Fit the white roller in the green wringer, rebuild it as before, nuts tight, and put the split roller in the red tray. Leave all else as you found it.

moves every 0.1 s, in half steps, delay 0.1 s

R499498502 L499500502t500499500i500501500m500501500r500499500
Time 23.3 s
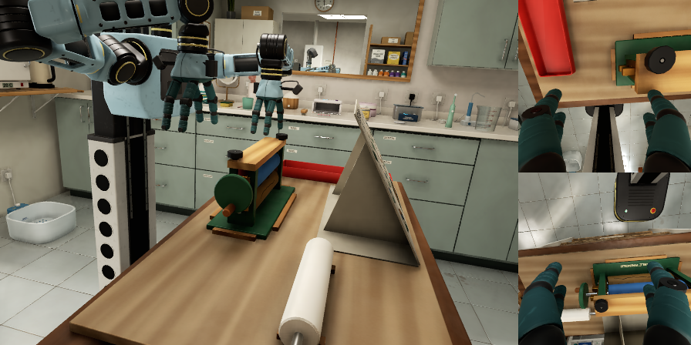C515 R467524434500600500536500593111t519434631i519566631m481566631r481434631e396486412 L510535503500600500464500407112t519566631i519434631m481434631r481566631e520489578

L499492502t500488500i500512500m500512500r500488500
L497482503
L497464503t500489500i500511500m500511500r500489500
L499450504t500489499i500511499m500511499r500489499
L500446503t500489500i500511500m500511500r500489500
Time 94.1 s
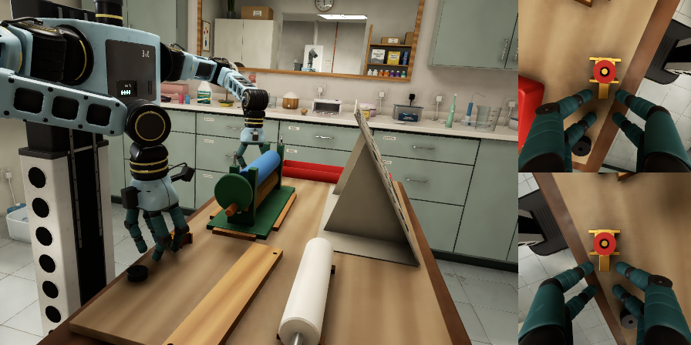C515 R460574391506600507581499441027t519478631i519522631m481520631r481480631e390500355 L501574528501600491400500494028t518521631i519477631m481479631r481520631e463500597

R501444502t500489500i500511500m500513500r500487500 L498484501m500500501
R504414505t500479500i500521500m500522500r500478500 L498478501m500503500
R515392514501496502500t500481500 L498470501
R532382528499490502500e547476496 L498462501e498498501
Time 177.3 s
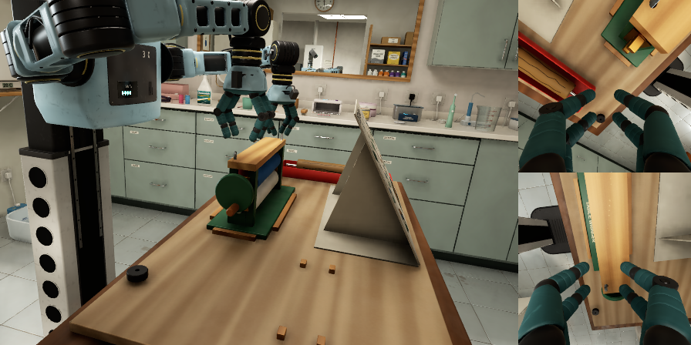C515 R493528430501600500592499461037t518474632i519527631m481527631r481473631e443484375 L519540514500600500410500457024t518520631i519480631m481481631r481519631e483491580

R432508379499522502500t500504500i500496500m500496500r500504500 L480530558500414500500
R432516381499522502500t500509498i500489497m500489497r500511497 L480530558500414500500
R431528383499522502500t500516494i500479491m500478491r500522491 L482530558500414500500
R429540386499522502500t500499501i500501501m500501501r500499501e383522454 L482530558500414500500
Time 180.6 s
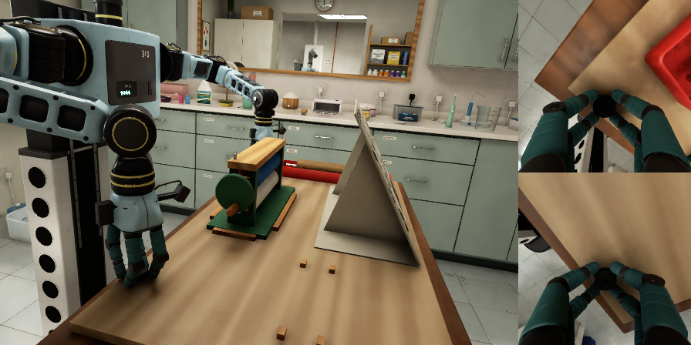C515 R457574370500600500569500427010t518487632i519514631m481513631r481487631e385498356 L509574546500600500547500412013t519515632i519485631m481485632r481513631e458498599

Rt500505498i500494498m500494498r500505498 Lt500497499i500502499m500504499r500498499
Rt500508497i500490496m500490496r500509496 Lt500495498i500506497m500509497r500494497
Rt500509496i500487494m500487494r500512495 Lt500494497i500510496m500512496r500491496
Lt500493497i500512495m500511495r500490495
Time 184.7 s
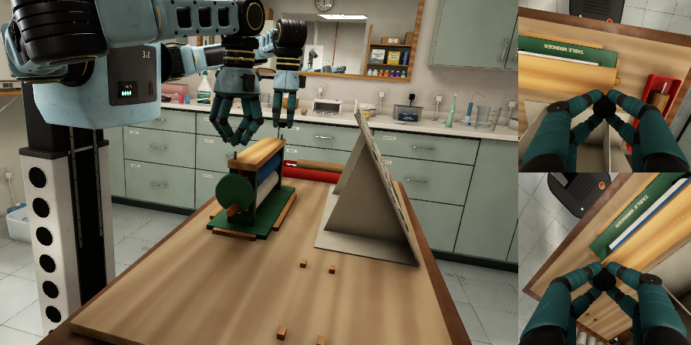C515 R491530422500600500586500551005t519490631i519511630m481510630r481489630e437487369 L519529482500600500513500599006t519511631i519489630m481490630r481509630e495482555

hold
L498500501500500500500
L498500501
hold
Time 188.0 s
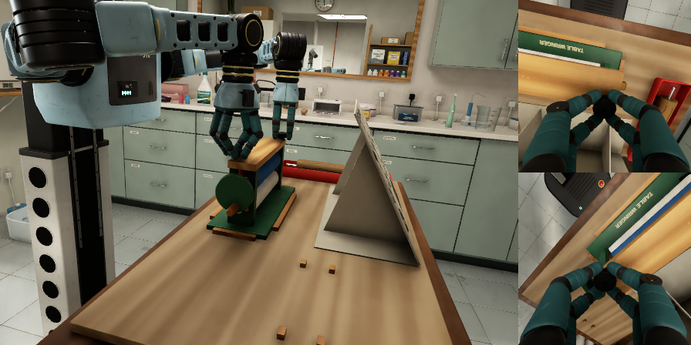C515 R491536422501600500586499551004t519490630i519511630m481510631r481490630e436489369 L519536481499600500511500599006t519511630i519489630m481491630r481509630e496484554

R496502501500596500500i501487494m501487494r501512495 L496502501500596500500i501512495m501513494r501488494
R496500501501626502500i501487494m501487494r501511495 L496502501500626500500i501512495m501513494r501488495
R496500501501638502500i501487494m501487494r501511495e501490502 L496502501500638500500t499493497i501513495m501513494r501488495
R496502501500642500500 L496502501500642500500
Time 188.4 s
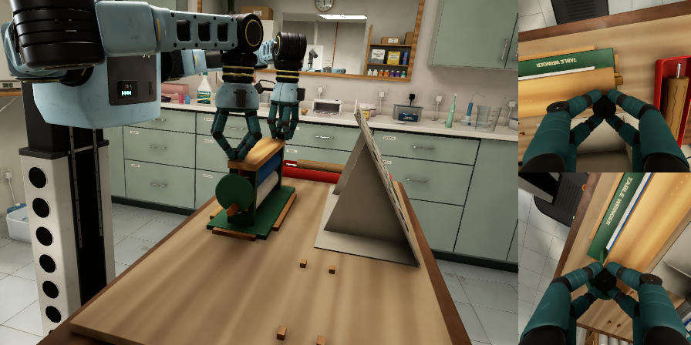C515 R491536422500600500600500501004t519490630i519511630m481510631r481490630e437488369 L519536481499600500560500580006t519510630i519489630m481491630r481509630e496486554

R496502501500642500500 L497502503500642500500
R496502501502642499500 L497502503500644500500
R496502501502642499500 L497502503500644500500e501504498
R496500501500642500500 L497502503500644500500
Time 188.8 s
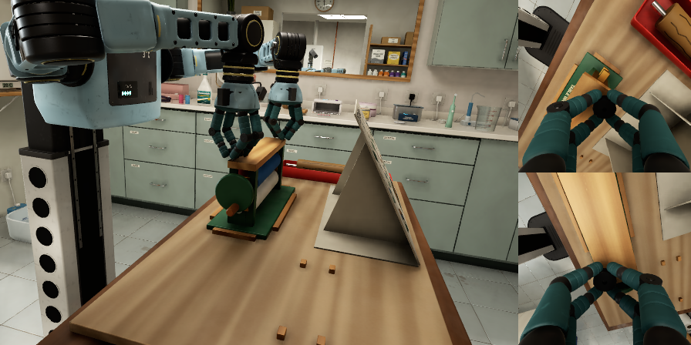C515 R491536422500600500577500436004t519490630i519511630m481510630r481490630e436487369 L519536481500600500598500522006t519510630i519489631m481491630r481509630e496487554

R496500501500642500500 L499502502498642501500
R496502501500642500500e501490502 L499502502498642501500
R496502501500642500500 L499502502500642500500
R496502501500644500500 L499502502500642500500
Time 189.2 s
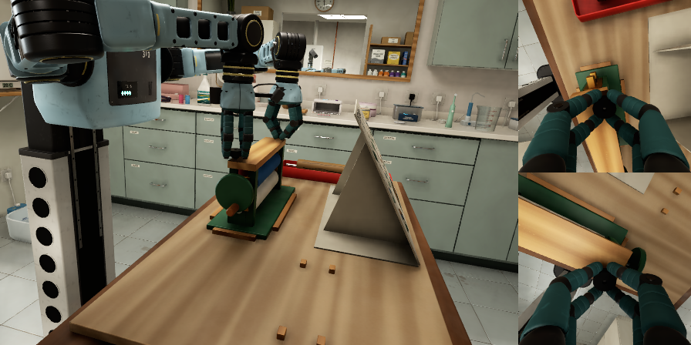C515 R491536422500600500496500400004t519490630i519510630m481510630r481490630e436485369 L519536481499600500577501436006t519511630i519489631m481491630r481509630e496488554

R496502501500644500500t499507497i501487494m501488494r501511495 L499502502500642500500
R496502501500644500500i501488494m501488494r501511495 L499502502498644501500
R496502501500642500500i501488494m501488494r501511495e498490501 L501502502498644501500i501513494m501512494r501487494
R497500503500642500500i501488495m501489495r501512495 L501502502498644501500i501513494m501512494r501487494
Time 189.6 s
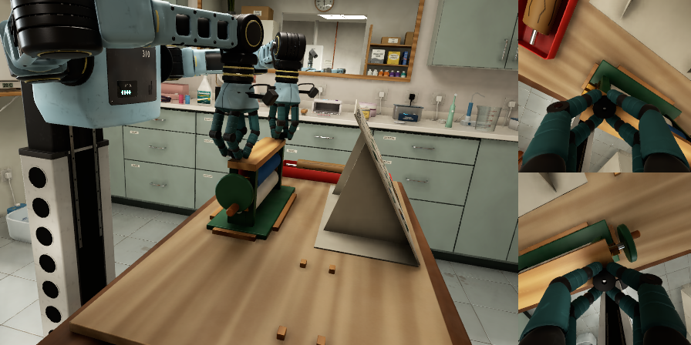C515 R491536422500600500424500435004t519490630i519510630m481509630r481490630e436484369 L519536481499600500506500400006t519511630i519489631m481491630r481509630e496489554

R499500502500642500500i501489495m501489495r501512495 L501502502500642500500i501513494m501512494r501487494
R498502501502642499500i501489495m501489495r501512495 L501502502500642500500i501512495m501512494r501487494e500502500
R498502501502642499500i501489495m501489495r501512495 L500502500500642500500i501512495m501512494r501488494
R498500501502642499500i501489495m501489495r501512495 L500502500498642501500i501512495m501512494r501488494
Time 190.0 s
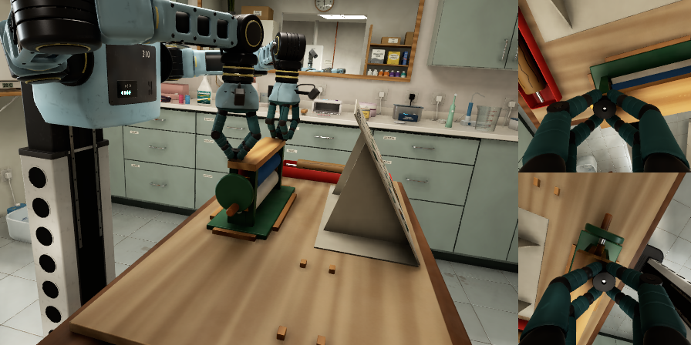C515 R491536422500600500400500500004t519489630i519510630m481509630r481489630e436483369 L519536482499600500439500421006t519511630i519489630m481491630r481509630e496490554

R498500501501644502500i501489495m501489495r501512495e501488504 L500502500498644501500i501512495m501512494r501487494
R496502501501644502500i501489495m501489495r501512495 L498502501498644501500i501512495m501512494r501487494
R496502501500642500500i501489495m502489495r502512495 L498502501500644500500i501512495m501512494r501487494
R496502501500640500500i502489495m502489495r502512495 L498502501500642500500i501512495m501512495r501487495
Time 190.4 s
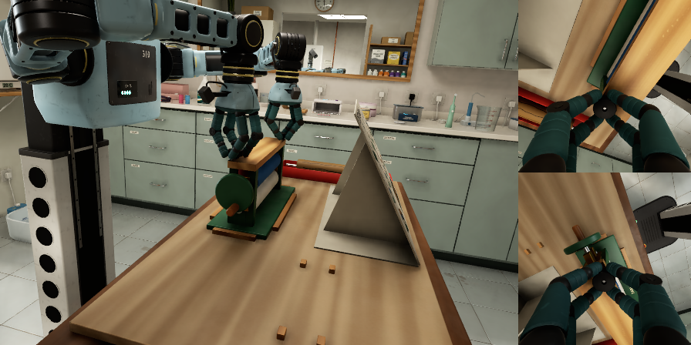C515 R491536422500600500432500573004t519489630i519510630m481509630r481489630e436481369 L519536482499600500400499490006t519511630i519489630m481491630r481509630e496491554

R496502501502640499500i502489495m502489495r502512495e499486504 L498502501500642500500i501512495m501512495r501487495
R496502501502640499500i502489495m502488495r502512495 L498502501500642500500i501512495m501512495r501487495
R496502501502630499500t499505498i501493497m501492497r501508497 L498502501500630500500t500495499i501508497m501508497r501492497e500500500
R496502501500592500500t500501499i500498499m500498499r500502499 L498502501500594500500t500499500i500502499m500502499r500498499
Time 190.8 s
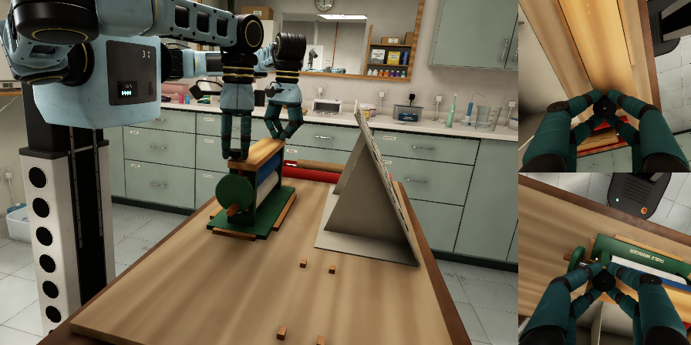C515 R491536422501600500506500600004t519490630i519510630m481510630r481489630e435479370 L519536482500600500424500565006t519511630i519489630m481491630r481509630e497492554

R496502501500552500500t500498500i500502500m500501500r500498500 L496502501500554500500t500502500i500499500m500499500r500502500
Rt500496500i500503500m500503500r500496500 L496504501500524500500t500504500i500497500m500497500r500504500
Rt500494500i500505500m500505500r500494500 Lt500506500i500495500m500494500r500506500
Rt500493501i500507501m500507500r500493501 Lt500507500i500494500m500492500r500508500
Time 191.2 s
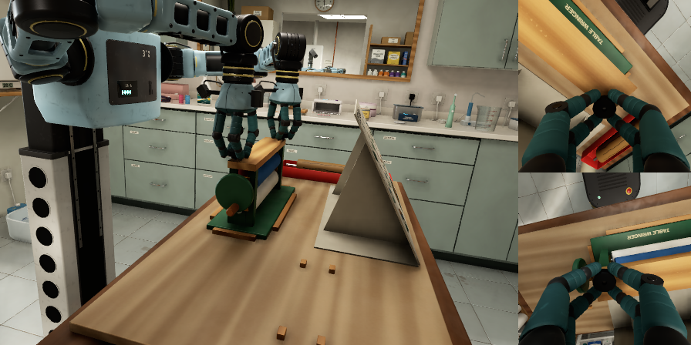C515 R491537422501600500545500589008t519488630i519512630m481512630r481488630e435478370 L519536482500600500457500590010t519512631i519486631m481490630r481511630e497491554

R496498501500500500500t500495501m500507501r500493501 Lt500504500i500494500m500491500
R498498501t500498501m500504501r500497501 L498498501t499503501m500495501
L498498501500498500500m500498501r500501501
R500498500500468500500 L498498501500466500500i500501500
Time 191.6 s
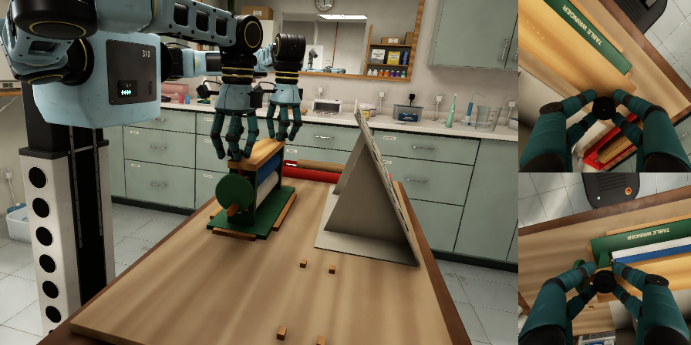C515 R491537422500600500546500589020t519481631i519518630m481518631r481481631e435478370 L519537482500600500458500591022t519518631i519481631m481481630r481518630e497491554

R498498501500422500500 L498498501500422500500
R498498501500382500500 L498498501500384500500
R498498501500364500500 L498498501500364500500t501499500
R498498501500358500500 L498498501500358500500
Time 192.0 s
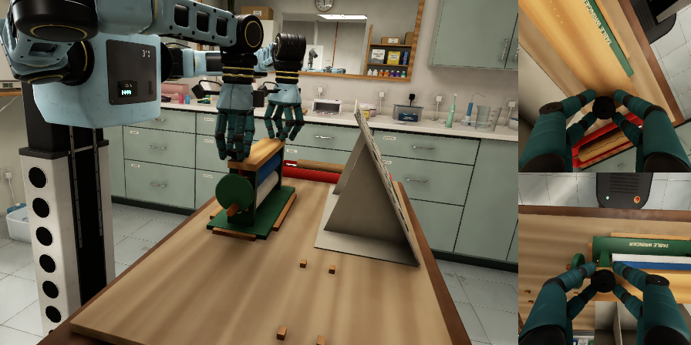C515 R491537422500600500513500599020t519481631i519518631m481519631r481481631e435479370 L519537482499600500430499571022t518519632i519481631m481481631r481518631e497491554

R498498501500356500500 L498498501500356500500
R498498501498356501500 L498498501500356500500e499488498
R498498501498356501500e502508499 L498498501502356499500
R498498501499356498500 L498498501502354499500
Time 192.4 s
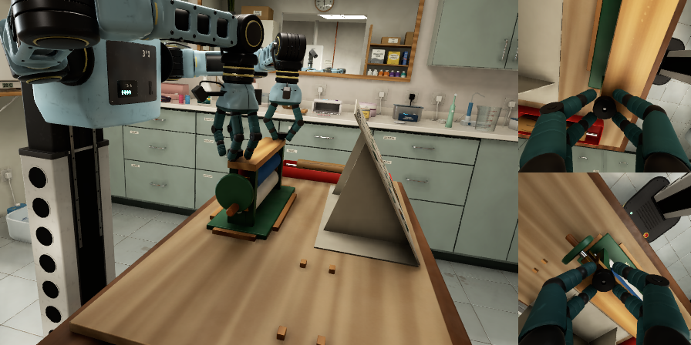C515 R491536422500600500429500570020t519481631i519518631m481519631r481481631e436482369 L519536481499600500401499487021t519518631i519481631m481481631r481518631e496490554

R498498501500354500500 L498496501499354498500
R498498501500354500500 L498498501499354498500
R498498501500356500500 L498498501499356498500
R498496501500356500500e502506499 L498498501500356500500
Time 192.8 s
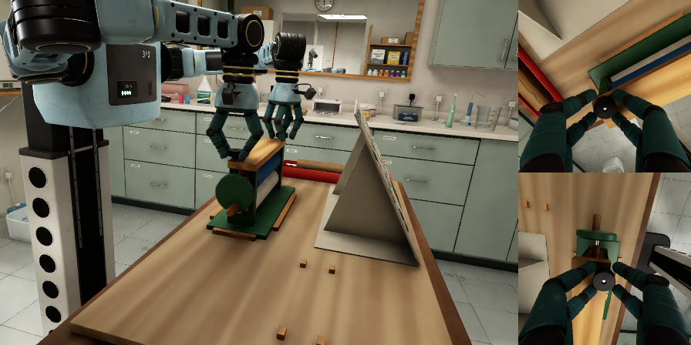C515 R491536422500600500400500504020t519481631i519518631m481519631r481481631e436483369 L519536481500600500435500424020t519518631i519481631m481481631r481518631e496489554

R498498501500356500500 L498498501500356500500
R498498501499356498500 L498496501500356500500
R498498501499356498500 L498498501500356500500
R498498501499356498500 L498498501500354500500
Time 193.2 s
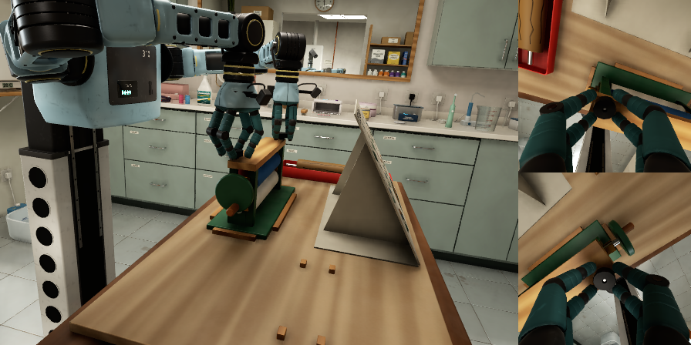C515 R491536422500600500429500429020t519481631i519518631m481519631r481481631e436485369 L519536481500600500513500401020t519518631i519481631m481481631r481518631e496489554

R498500501500354500500e502506501 L498500501500354500500
R498500501500354500500 L498498501500354500500e499492498
R498500501500356500500 L498498501500356500500
R498498501500356500500 L498498501500356500500
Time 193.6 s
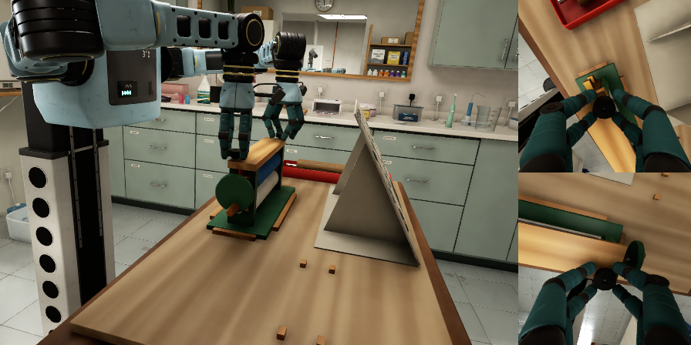C515 R491536422500600500505500400020t519481631i519518631m481519631r481481631e436486369 L519536481500600500582500443020t519518631i519481631m481481631r481518631e496488554

R498498499500356500500 L498500501500356500500
R498500499500356500500 L498500501500356500500
R498500501500356500500 L498500501500356500500e500490494
R498500501500356500500e502504501 L498498501500354500500
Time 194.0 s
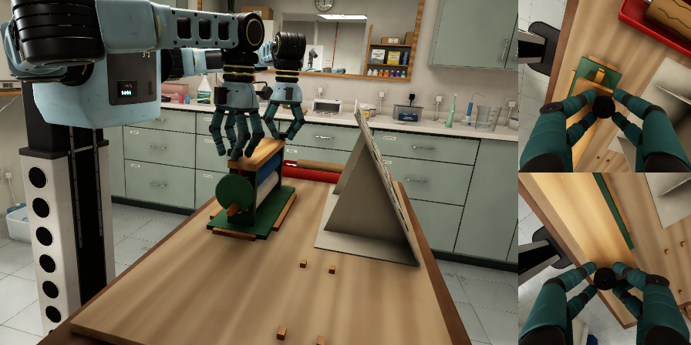C515 R491536422500600500583500445020t519481631i519518631m481519631r481481631e437488369 L519536481500600500595500532020t519518631i519482631m481481631r481518631e496487554

R498498501500354500500t500503500i500499501m500497500r500502500 L498498501500354500500t500497500i500501501m500503500r500497500
R498498501500354500500t500506500i500496501m500494500r500505500 L498498501500354500500t500494500i500504501m500505500r500494500
R498500501500356500500i500496500 L498500501498358501500m500505500
R498500501500388500500t500506500i500495500m500494500r500505500 L498500501498388501500t500494500i500505500m500505500r500494500
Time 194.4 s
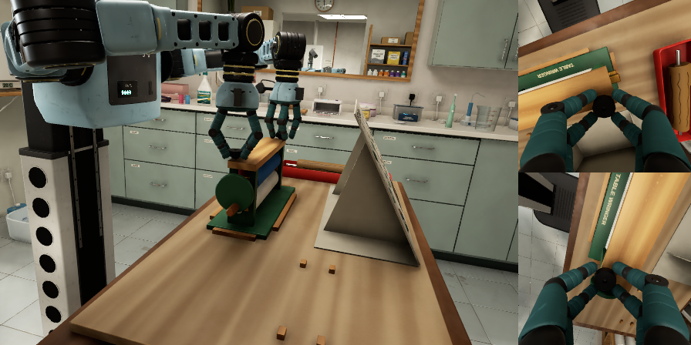C515 R491536422500600500599500515017t519484631i519518631m481517631r481482631e437488369 L519536481500600500549499587017t519516632i519482631m481483631r481516631e496485554

R498500501500434500500i500494500m500495500r500505500 L498500501500434500500i500506500m500505500
Rt500502499i500497499m500497499r500503499 L496498501500472500500t500496498i500505498m500504498r500495498
Rt500505498i500492497m500492497r500508497 Lt499493496i500509496m500508496r500491496
Rt500510496i500486494m500486494r500514494 Lt499492497i500510496m500509496r500491496
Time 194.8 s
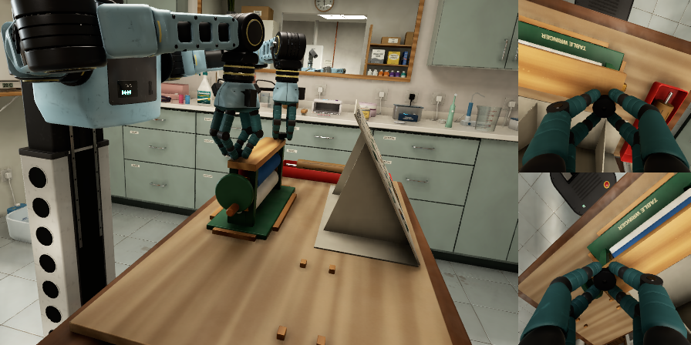C515 R491536422500600500580500560008t519489631i519513632m481512632r481487631e437490369 L519536482500600500502500600009t519513632i519487632m481488631r481511631e496485554

L498498501t499492498m500509497r500491497
R498498501500514500500t500506498i500491497m500491496r500509497 L498498501500514500500t500493498i500510497m500509497r500491497
R498498501500556500500i500493497m500493497r500506498 L498498501500556500500
R498498501500598500500t499503499i500495498m500494498r500505499e501490502 L498498499500598500500i500509497r500492497
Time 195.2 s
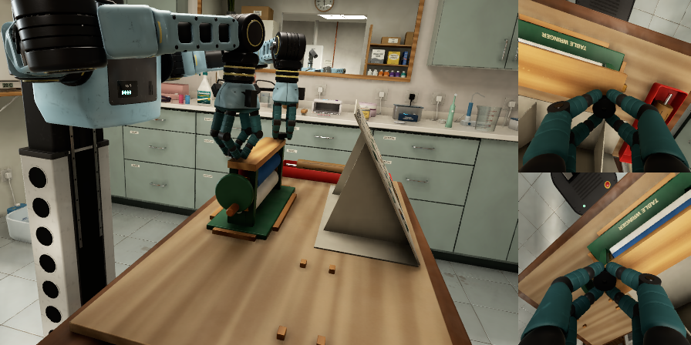C515 R491536422500600500581500559001t519492630i519510630m481509630r481491630e437490369 L519536482500600500502500600004t519510631i519489631m481490630r481508630e496485554

R496498501500628500500m500495498r500504499 L498498501500628500500t499496498i500506497m500505498r500495497
R496498501500640500500 L498498501500640500500r500495498
R498498501500642500500t500503499i500496499 L498498501499644498500t499497499i500505498m500504499r500495498
R498498501500644500500r500504499 L498498501499644498500i500506498e501504498
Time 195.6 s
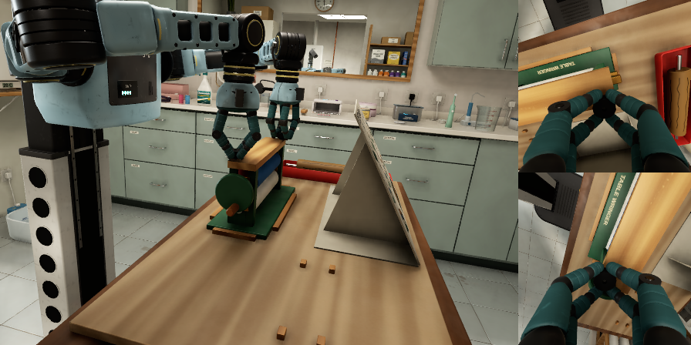C515 R491536422499600500599501490002t519491631i519510630m481510631r481491630e437488369 L519536481500600500569500573003t519509630i519489631m481491630r481508630e496487554

R498498501500644500500t500502499i500497499m500496498r500503499 L498498501500644500500t499496498i500507497m500506498r500494497
R498498501500644500500m500496499r500502499 L498498501500644500500m500506498r500494498
R498498501500644500500t499501499i500498499m500497499r500501499e498488501 L498498501500644500500t499497499i500506498m500505498r500495498
R498498501500644500500 L498498501499644498500
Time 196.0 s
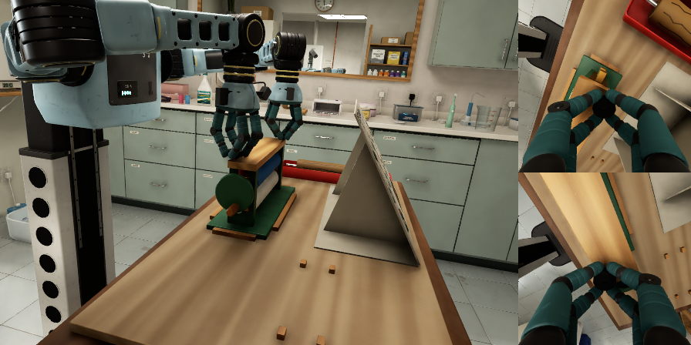C515 R491536422499600500568501426003t519491631i519510631m481510631r481490631e437488369 L519536481500600500600500509003t519509630i519489631m481490630r481508630e496487554

R496498501500644500500r500502499 L498498501499644498500t500496499r500494498
R496498501500644500500t500503499i500496499m500495498r500504499 L498498501499644498500t500497499r500495498
R498498501498644501500t500505498i500493497m500492496r500507497 L499500502500644500500i500505498m500504498r500496498e500500500
R498498501498644501500t500506498i500492497m500491496r500508497 L499498502500644500500t499499499i500504498m500503499r500497499
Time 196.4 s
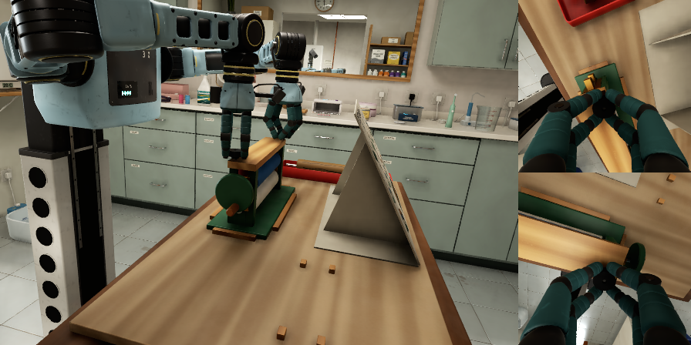C515 R491536422500600501492501400003t519490631i519510631m481510631r481490630e436486369 L519536481500600500574500432003t519508631i519489631m481490630r481508631e496489554

R498498501500644500500m500492497r500507497 L499498502500644500500i500503499m500502499r500498499
R498498501500644500500t500505498i500494497e498488501 L499500502499644498500
R498498501500644500500t499504499i500494498m500494498r500506498 L501500502499644498500i500504498m500503499r500496498
R498498501500644500500t499503499i500495498r500505498 L501498502499644498500t500496498i500507497m500506497r500493497
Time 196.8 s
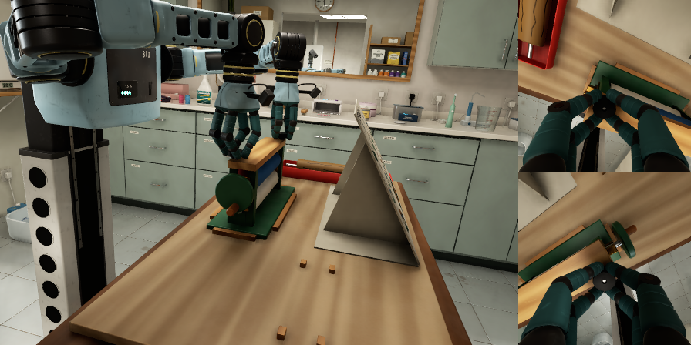C515 R491536422500600501421500439002t519491631i519509630m481509631r481490630e436485369 L519536481499600500500500400004t519509631i519489631m481490630r481509631e496489554

R498498501500644500500i500496499m500495498r500504499 L500498500500644500500t500494498i500509496m500508497r500492496
R498500501500644500500t500502499i500497499m500496498r500503499 L500500500500644500500i500510497m500509497r500490496
R498500501501644502500i500498499m500497499r500502499e502484506 L500498500500644500500t499493497i500510496m500509496r500489495
R498500501501644502500t500501499i500499499m500498499 L500498500499644498500t499494498m500508497r500490496
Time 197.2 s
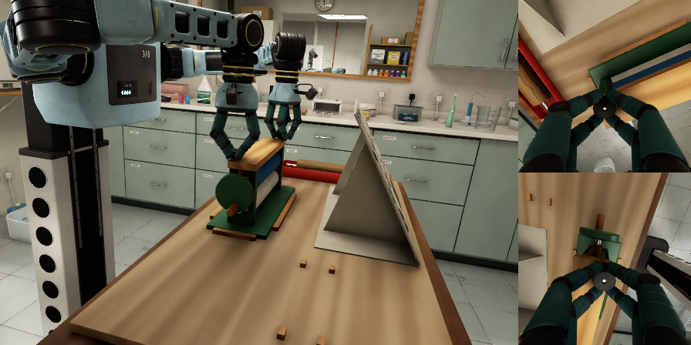C515 R491536422500600500401500517002t519491631i519510631m481509631r481490631e436483369 L519536481500600500426500433002t519509630i519490630m481491630r481509630e496490554

R498498501500644500500r500501499 L498498501499644498500t499495498i500507497m500506497r500492497
R498498501500644500500t499502499i500498499m500497499r500502499 L498498501500644500500t499496498i500506497m500505498r500493497
R498500501500644500500t499504499i500494498m500494498r500505498 L498498501500644500500t499497499i500504498m500504499r500494498e500500500
R498498501500644500500t499506498i500491497m500490496r500509497 L498498501500646500500m500503499r500495498
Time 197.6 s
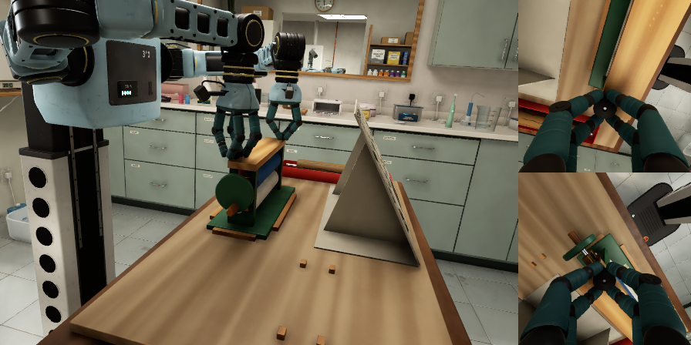C515 R491536422500600500446500584003t519491630i519510630m481509631r481490630e435481369 L519536481500600500400500509002t519509630i519491630m481492630r481509631e497491554

R498498501500644500500 L498498501500646500500
R498498501500632500500m500491496r500508497 L498500501500632500500t499498499i500504499m500503499r500495498
R498498501500594500500t500501499i500497498m500497498r500503498 L498500501500594500500t499501499i500500499m500499499r500500499
R498498501500554500500t500494500i500505500m500505500r500495500 L498500501500552500500t499507500i500495500m500494500r500506500
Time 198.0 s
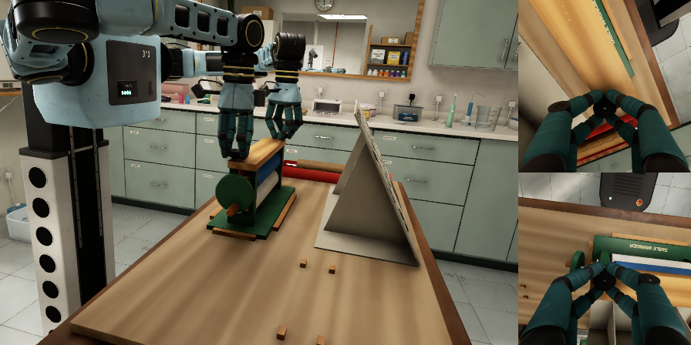C515 R491536422500600500524500597001t519491630i519509630m481509631r481491630e435479370 L519536481500600500439500579003t519509631i519490630m481491630r481509631e497491554

Rt500490501i500509501m500509501r500491501 L498498501500522500500t500509501i500492501m500491501r500509501
Rt500490501i500510501m500510501r500490501 L498498501t500509501i500491501m500491501r500510501
Ri500509501m500509500r500491501 Lt500507501i500493501m500491501r500508501
Rt500498500m500504500r500495500 Lt500503500i500497500m500496500r500503500
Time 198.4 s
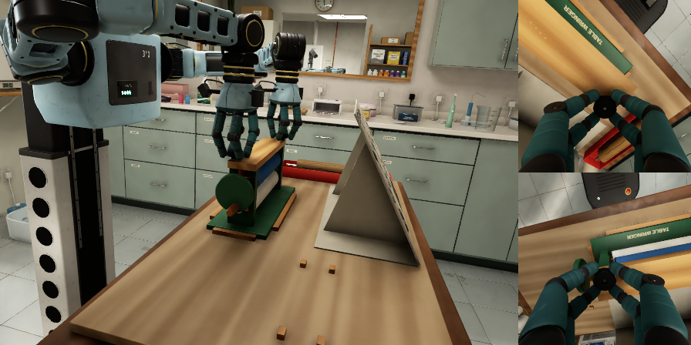C515 R491536422500600500546500589016t519483631i519515631m481515631r481485631e435479370 L519536481500600500459500591016t519517631i519484631m481484631r481516631e497492554

Ri500501500r500499500 Lt499500500m500499500
R496500501500498500500r500501500 L498500501500498500500t500499500
R496500501500466500500m500499500 L498498501500466500500m500501500
R496500501500422500500i500499500e500502500 L498498501500422500500
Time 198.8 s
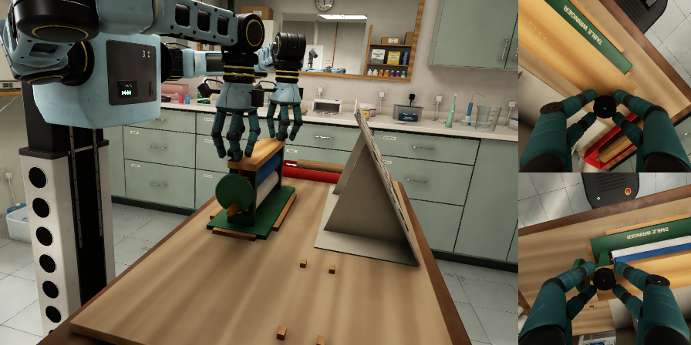C515 R491536422500600500546500589023t519481631i519520631m481519631r481480631e435479370 L519536481500600500459500591022t518519631i519481631m481481631r481519631e497492554

R498500501500384500500 L498498501500384500500
R498498501500364500500 L498498501500364500500e499492502
R498498501500358500500 L498498501500358500500
R498498501500356500500 L499498502500356500500
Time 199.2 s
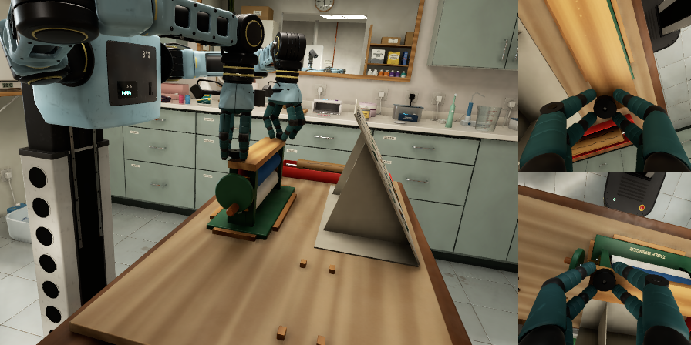C515 R491536422500600500494500600022t519481631i519519631m481519631r481481631e435480370 L519536481500600500417500556021t519519631i519481631m481481631r481519631e497491554

R498500501500356500500 L497500503500356500500
R498500501500356500500 L499500502500354500500
R498500501499356498500 L498500501500354500500
R498498501499354498500e502510499 L498498501500354500500
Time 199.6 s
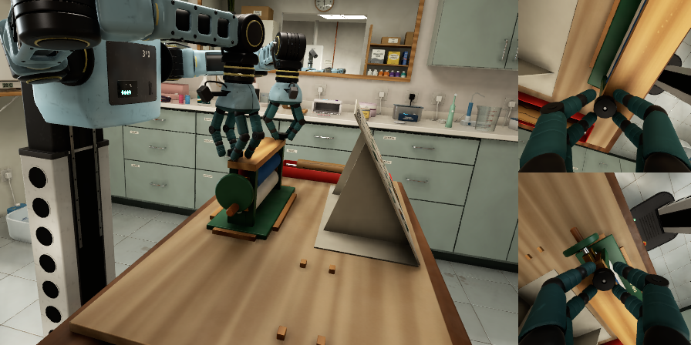C515 R491536422500600500422499563022t519481631i519519631m481518631r481481631e436482369 L519536481500600500403500477021t519519631i519481631m481481631r481519631e496490554

R496498501499354498500 L496498501500356500500e499490498
R496498501500356500500 L496498501499356498500
R496500501500356500500 L498498501499356498500
R498500499500356500500e502508499 L498498501500356500500
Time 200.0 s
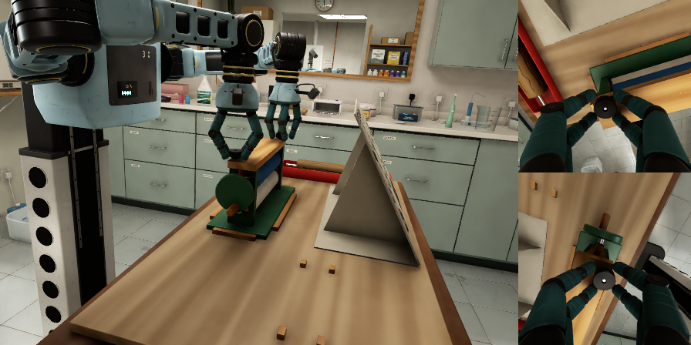C515 R491536422500600500401500484022t519481631i519519631m481518631r481481631e436484369 L519536482500600500452500412021t519519631i519481631m481481631r481519631e496489554

R498500499500356500500 L498498501500356500500
R498498501499356498500 L498498501500356500500
R498498501499356498500 L498500501500354500500
R498500501499354498500 L498500501500354500500
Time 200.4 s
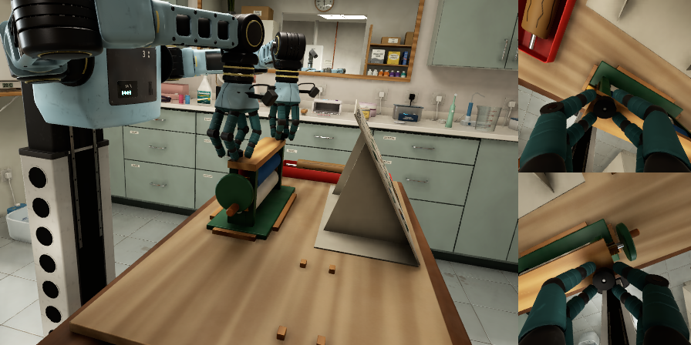C515 R491536422500600500445500416022t519481631i519519631m481518631r481481631e436485369 L519536481500600500532500405021t519519631i519481631m481481631r481519631e496488554

R498500501500354500500e499506498 L498500501500354500500
R498500501500356500500 L498498501500356500500
R498498501500356500500 L498498501500356500500e499490498
R498498501500356500500 L498498501500356500500
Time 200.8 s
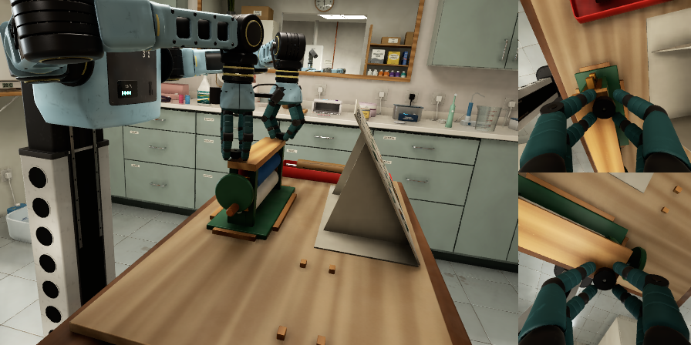C515 R491536422500600500535500406022t519481631i519519631m481518631r481481631e436487369 L519536481500600500596500471021t519519631i519481631m481481631r481519631e496488554

R498498501500356500500 L498498501500354500500
R498500501500354500500 L496500501500354500500
R498500501500354500500 L496500501498356501500
R498500501500356500500t500503500i500497500m500498500r500502500e502506501 L498500501498356501500t500497500i500502500m500502500r500497500
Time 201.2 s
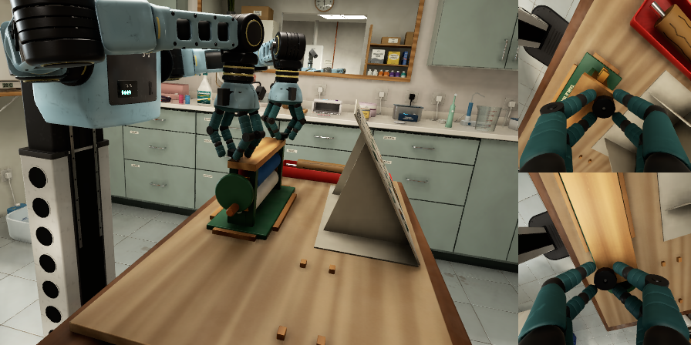C515 R491536422500600500593500464022t519481631i519519631m481518631r481481631e437489369 L519536482500600500586500551021t519519631i519481631m481481631r481519631e496486554

R498498501500356500500t500505500i500495500m500495500r500505500 L498498501500356500500t500495500i500505500m500504500r500495500e499488496
R498498501500358500500t500505500i500495500 L498498501500356500500t500495500m500504500r500495500
R498498501500388500500t500505500i500495500m500495500r500505500 L498498501500388500500t500495500i500505500m500504500r500495500
R498500501500434500500t500505500i500495500m500495500r500505500 L498498501500434500500t500495500i500505500m500504500r500495500
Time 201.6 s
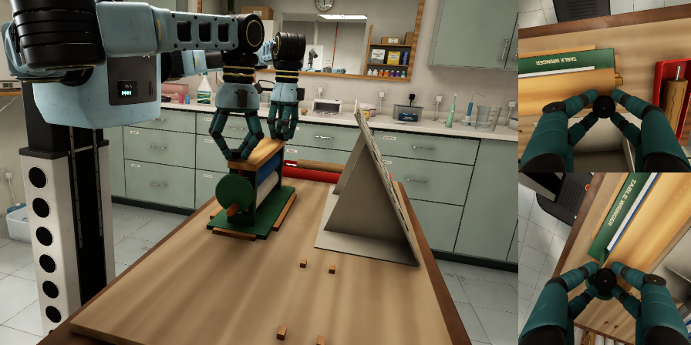C515 R491536422500600500594500535014t519485631i519515631m481515631r481485631e437489369 L519536482500600500530500595014t519515631i519484631m481484631r481515631e496485554

Rt500501499i500497499m500498499r500502499 L498500501500472500500i500499500m500504500
R497500503500492500500t500504498i500493497m500494497r500506497 Lt500498499i500502499m500501499r500498499
Rt500507496i500488494m500489495r500510495 Lt500496498i500508497m500506498r500493497
Rt500508497i500487494m500488495r500512495 Lt500492496i500514494m500511495r500488494
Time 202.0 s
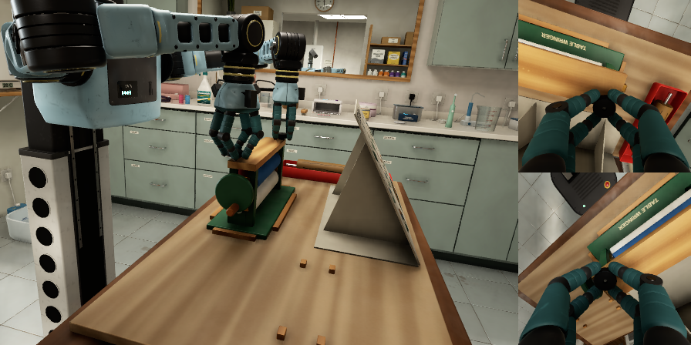C515 R491536422500600500580500560008t519488631i519513631m481512631r481489630e437489369 L519536481500600500501500600009t519511631i519486631m481488631r481512631e496485554

R496498501500514500500r500510496 L498498501500514500500t500491496i500515494m500512495r500487494
R496496501500556500500 L499498502500556500500i500513494m500509496r500489495
R496496501500598500500m500489495 L499498502500598500500t499495498i500510496m500504498r500493497
R496498501500628500500e501490502 L497498503500628500500t499495498i500511495m500504498
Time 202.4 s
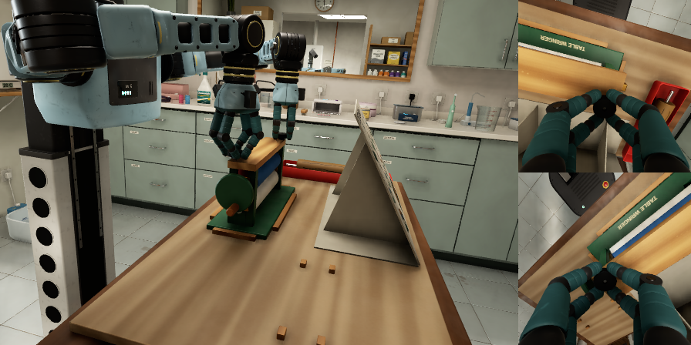C515 R491536422499600500585500553005t519489630i519510630m481511630r481491629e437490369 L519536481500600500510500599005t519509630i519488630m481492629r481508629e496485554

R496498501500640500500t499506497i500489495 L497498503500640500500i500513494m500505497r500494497
R496498501500646500500 L497498503500644500500t499493497i500515494m500508497r500492497
R496496501500646500500 L499498502500644500500
R496496501500646500500 L499496502499644498500i500516493
